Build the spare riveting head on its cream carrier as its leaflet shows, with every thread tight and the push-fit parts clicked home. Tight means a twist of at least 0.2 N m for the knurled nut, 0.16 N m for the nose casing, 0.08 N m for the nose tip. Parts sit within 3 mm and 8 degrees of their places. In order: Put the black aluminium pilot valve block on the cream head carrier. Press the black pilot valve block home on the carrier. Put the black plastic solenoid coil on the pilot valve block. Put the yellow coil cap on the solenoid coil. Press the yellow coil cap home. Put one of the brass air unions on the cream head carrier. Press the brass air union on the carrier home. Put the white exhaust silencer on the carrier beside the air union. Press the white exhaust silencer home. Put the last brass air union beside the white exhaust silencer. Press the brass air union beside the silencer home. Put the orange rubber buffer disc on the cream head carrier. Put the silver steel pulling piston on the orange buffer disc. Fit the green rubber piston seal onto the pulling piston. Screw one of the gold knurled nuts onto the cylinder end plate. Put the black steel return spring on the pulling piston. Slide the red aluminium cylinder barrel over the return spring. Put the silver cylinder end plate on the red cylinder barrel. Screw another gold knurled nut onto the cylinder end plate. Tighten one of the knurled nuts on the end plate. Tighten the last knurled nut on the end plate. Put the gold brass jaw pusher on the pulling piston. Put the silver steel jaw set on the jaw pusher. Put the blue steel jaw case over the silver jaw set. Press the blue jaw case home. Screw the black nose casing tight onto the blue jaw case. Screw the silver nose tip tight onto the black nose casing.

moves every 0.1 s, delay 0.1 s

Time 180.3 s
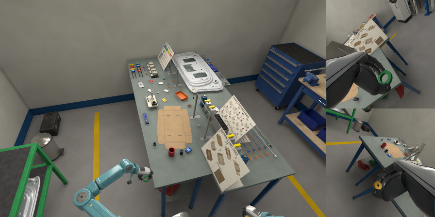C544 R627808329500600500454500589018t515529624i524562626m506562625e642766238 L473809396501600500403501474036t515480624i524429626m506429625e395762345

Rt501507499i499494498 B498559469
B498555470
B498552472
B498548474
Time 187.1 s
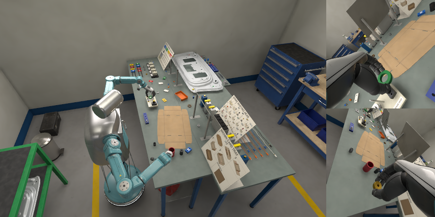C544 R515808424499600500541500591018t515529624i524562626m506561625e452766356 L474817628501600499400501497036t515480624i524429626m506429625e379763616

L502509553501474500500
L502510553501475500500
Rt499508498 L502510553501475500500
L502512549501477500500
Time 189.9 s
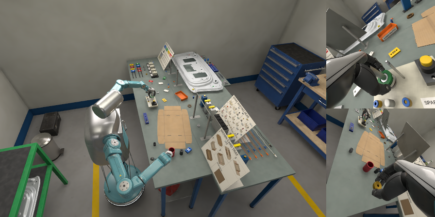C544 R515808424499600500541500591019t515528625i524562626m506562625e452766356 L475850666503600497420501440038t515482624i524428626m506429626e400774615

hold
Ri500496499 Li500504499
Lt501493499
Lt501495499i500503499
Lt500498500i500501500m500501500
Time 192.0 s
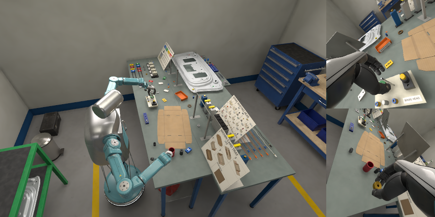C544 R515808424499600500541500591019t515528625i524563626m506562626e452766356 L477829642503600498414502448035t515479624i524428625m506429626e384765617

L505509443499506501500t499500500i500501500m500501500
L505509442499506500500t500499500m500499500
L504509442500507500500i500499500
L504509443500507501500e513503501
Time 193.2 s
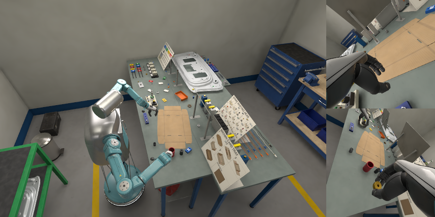C544 R515808424499600500541501591019t515528625i524563626m506562626e452766356 L482840569501600499403501475033t515477624i524429626m506429625e409775614

L504508443500507500500
L504509443500507500500
L505509443500506500500
L505509443500506500500e543518468
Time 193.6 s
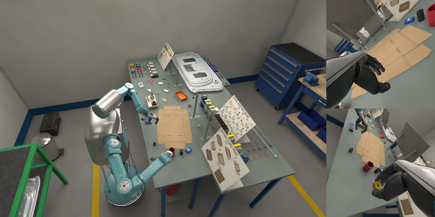C544 R515808424499600500541501591019t515528625i524563626m506562626e452766356 L484844545501600499401501485033t515477624i524429626m506429625e427783604

L504508442500507500500e541516465
L504508443501507500500e538516461
L504509444501507500500e534517459
L504508449500506500500e528514461
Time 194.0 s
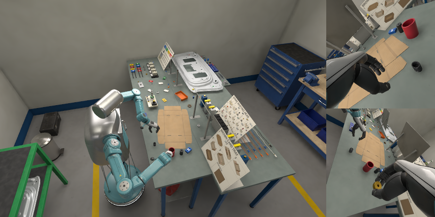C544 R515808424499600500541501591019t515528625i524563626m506562626e452766356 L486847521501600500400501494033t515477624i524429626m506429625e443790588

L503507456500505500500e521511466
L502504469500504500500e514507475
L501503480e508504484
L501502491
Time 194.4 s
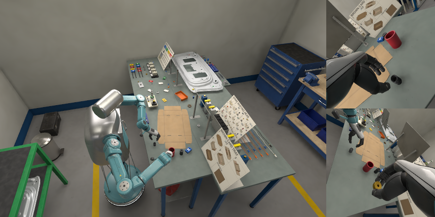C544 R515808424499600500541501591019t515528625i524563626m506562626e452766356 L487850505501600500400501501033t515477624i524429626m506429625e450793577

hold
L500500500
hold
hold
L499506500
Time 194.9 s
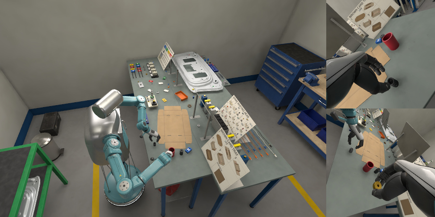C544 R515808424499600500541500591019t515528625i524563626m506562626e452766356 L487850503501600500400501501033t515477624i524429626m506429625e450793576

L499513500
L499521500
L499526499t500497500i500503500m500502500
L499523499t500495500i500505500m500504500
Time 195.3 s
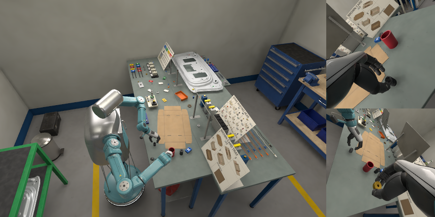C544 R515808424499600500541500591019t515528625i524563626m506562626e452766356 L487857503501600500400501501033t515477624i524429626m506429625e448797575

L499515500i500505500m500504500
L500507501t500496500i500506500m500504500
Lt500496500i500505500m500504500
Lt500496500m500504500
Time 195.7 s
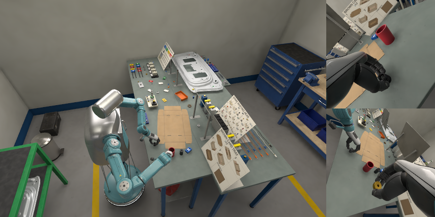C544 R515808424499600500541500591019t515528625i524563626m506562626e452766356 L486862503501600500400501501022t515472624i524436626m506434625e447800575

Lt500499500m501500500
Lt500497499i500502499m500500499
hold
Rm500498499 Lt500494499i499504499m500503500
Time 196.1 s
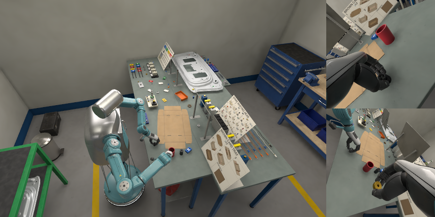C544 R515808424499600500541500591019t515528625i524563626m506562626e452766356 L486862503501600500400501501020t515471624i524437626m507435625e447800575

L500497500
L500493500
L500486502i500504499e504491504
Rt501506498m500498499 L499479506500499500500e504487508
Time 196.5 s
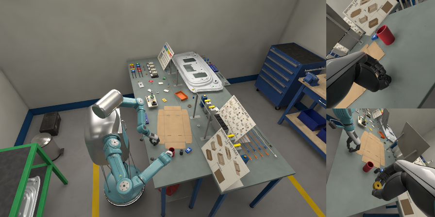C544 R515808424499600500541500591019t515528625i524563626m506562625e452766356 L486860503501600500400501501019t515470625i524437626m507436625e448798575

L499475515500498500500e500485515
L498474525500497500500e493484524
Rt501508498i500496499m500497499 L497477537500496500500e486482532
L496482547500495500500e478482538
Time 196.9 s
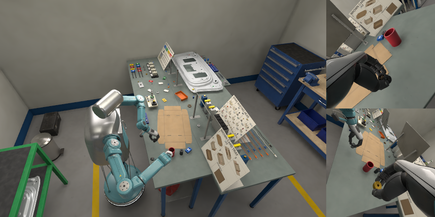C544 R515808424499600500541500591019t515529624i524563626m506562625e452766356 L486850511501600500400501498018t515470625i524438626m507436625e445791585

L496487553500494500500t502493498i499504499m499503499e471482540
L496487554500494500500e467481539
L496487554500493501500e464480536
L496487555500493501500i499505499e461480533
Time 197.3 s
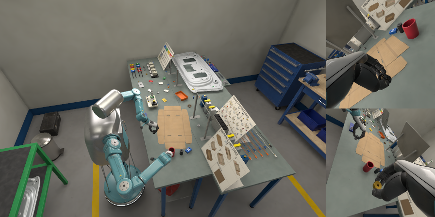C544 R515808424499600500541500591018t515529624i524563626m506562625e452766356 L484844533501600499401501489018t516470624i524437626m506437625e432783601

L496487555500494500500e458480529
L495488555500494500500e457481525
L495488555500494500500e456481521
L496488555501493500500e458482517
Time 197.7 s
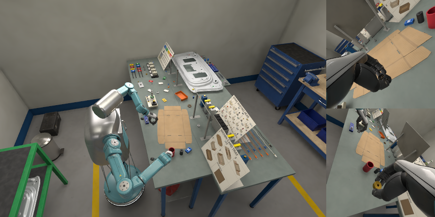C544 R515808424499600500541500591018t515529624i524563626m506562625e452766356 L482839556501600499402501480018t516470624i524438626m506437625e414775612

L496487555501493500500
L496487554500494500500
L496487555500494500500
L496487555500493500500
